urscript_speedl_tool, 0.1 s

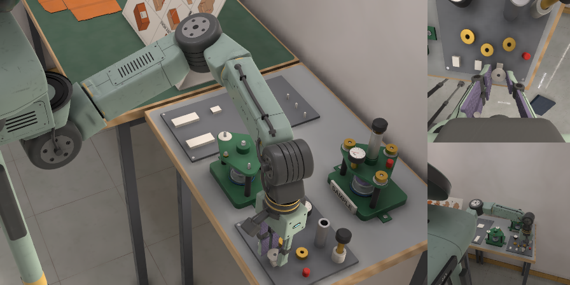R 128 962 699, 0 100 0, 60 0 -80, 28. Base. Camera 1005, 1 69 72, 100 -1 0

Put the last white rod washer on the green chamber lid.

speedl(in_tool([0.068, -0.148, -0.122, 0.00, 0.01, -0.47]), a=5)
rq_move(201)
set_base([0.000, 0.000, 0.00])
